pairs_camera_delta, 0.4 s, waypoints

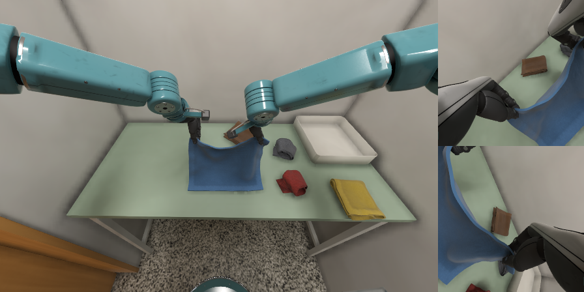R 139 -20 537, 38 69 62, -10 -63 77, 0, tips 15 39 124, 22 49 125, 5 47 125. L -77 -24 530, 7 78 63, -10 63 -77, 0, tips 12 -42 125, 21 -49 125, 2 -51 126. Base. Head -5 46. Camera 1365, 0 -69 -72

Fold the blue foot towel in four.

R: position x=+1 y=-2 z=+41 rotation rx=+4.0 ry=-0.6 rz=+0.0 thumb thumb_x=+5 thumb_y=+32 thumb_z=-16 index index_x=-3 index_y=-22 index_z=-12 middle middle_x=+0 middle_y=-11 middle_z=-6 | L: position x=-2 y=-2 z=+42 rotation rx=+4.2 ry=+0.4 rz=-0.3 thumb thumb_x=+7 thumb_y=-35 thumb_z=-18 index index_x=-3 index_y=+20 index_z=-11 middle middle_x=+4 middle_y=+11 middle_z=-7 | base forward=+0 left=+0 turn_left=+0.0
